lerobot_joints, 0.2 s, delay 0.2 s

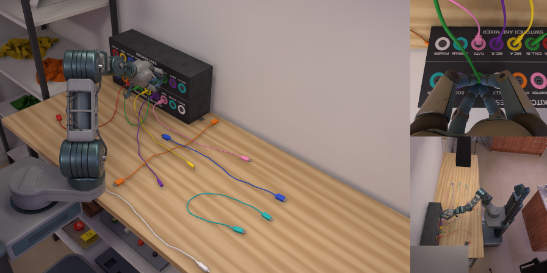R joints 50 -93 27 98 36 5 -21, 706 101 179, 85 -2 -53, 39 70 60, 7, tips 0 -17 156, 17 0 156, 0 9 158, -7 0 158. Torso joints 576. Base. Camera -324 -940 1026, 63 48 -62, 64 -77 5
{"j1.pos": 50.4, "j2.pos": -93.1, "j3.pos": 26.8, "j4.pos": 98.4, "j5.pos": 36.4, "j6.pos": 4.7, "j7.pos": -21.3, "grip.pos": 5, "thumb_x.pos": 0.0, "thumb_y.pos": -17.1, "thumb_z.pos": 155.6, "index_x.pos": 16.6, "index_y.pos": 0.0, "index_z.pos": 156.0, "middle_x.pos": 0.0, "middle_y.pos": 9.3, "middle_z.pos": 157.6, "ring_x.pos": -7.3, "ring_y.pos": 0.0, "ring_z.pos": 157.7, "t1.pos": 575.9, "forward.pos": 0.0, "left.pos": 0.0, "turn_left.pos": 0.0}

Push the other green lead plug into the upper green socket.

{"j1.pos": 50.2, "j2.pos": -92.7, "j3.pos": 27.5, "j4.pos": 98.1, "j5.pos": 36.4, "j6.pos": 3.9, "j7.pos": -21.2, "grip.pos": 0, "thumb_x.pos": 0.0, "thumb_y.pos": 2.3, "thumb_z.pos": 144.3, "index_x.pos": -13.8, "index_y.pos": 0.0, "index_z.pos": 135.6, "middle_x.pos": 0.0, "middle_y.pos": -24.7, "middle_z.pos": 131.4, "ring_x.pos": 27.4, "ring_y.pos": 0.0, "ring_z.pos": 130.4, "t1.pos": 575.8, "forward.pos": 0.2, "left.pos": 0.0, "turn_left.pos": 0.0}
